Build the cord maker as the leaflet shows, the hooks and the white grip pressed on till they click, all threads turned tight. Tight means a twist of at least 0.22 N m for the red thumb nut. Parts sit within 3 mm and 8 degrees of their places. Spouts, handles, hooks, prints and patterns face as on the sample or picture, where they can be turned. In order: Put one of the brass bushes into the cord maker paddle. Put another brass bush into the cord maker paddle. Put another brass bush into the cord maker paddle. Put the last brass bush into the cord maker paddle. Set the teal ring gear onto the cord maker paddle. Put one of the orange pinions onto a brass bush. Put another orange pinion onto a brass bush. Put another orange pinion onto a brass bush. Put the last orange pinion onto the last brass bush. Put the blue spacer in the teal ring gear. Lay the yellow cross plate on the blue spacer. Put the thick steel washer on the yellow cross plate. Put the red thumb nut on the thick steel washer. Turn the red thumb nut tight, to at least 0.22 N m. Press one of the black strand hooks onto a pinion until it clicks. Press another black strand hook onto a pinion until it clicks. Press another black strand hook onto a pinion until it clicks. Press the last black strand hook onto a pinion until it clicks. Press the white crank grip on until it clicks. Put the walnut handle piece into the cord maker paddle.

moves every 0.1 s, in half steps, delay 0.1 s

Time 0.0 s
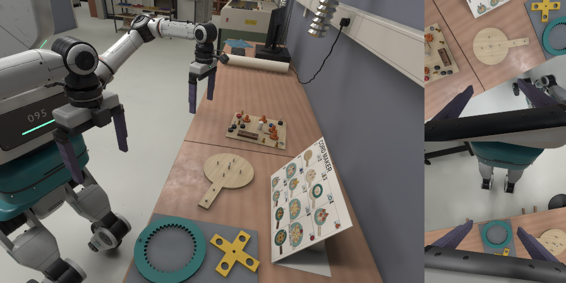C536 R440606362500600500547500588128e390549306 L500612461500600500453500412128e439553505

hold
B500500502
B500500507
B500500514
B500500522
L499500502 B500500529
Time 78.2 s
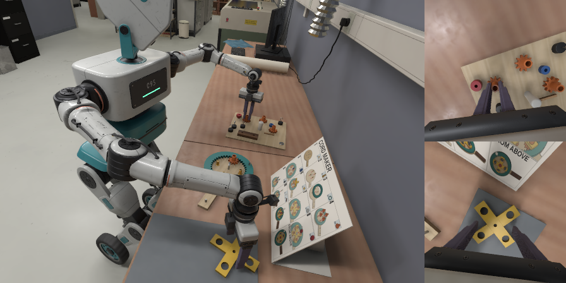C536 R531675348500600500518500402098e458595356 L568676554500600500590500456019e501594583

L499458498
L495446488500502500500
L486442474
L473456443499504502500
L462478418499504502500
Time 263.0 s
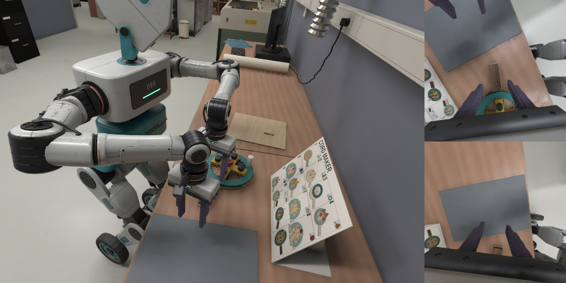C536 R497651356500600500412500547060e424575339 L512651404500600500412500547070e525582478

hold
hold
hold
hold
hold
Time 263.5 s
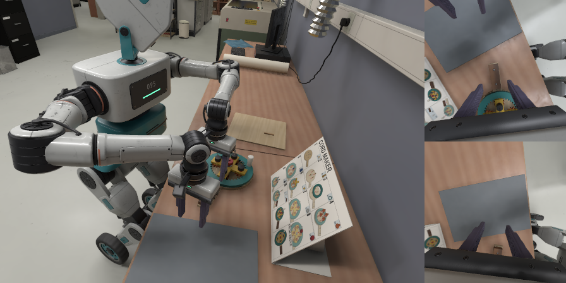C536 R497651356500600500412500547060e424575339 L512651404500600500412500547070e525582478

done
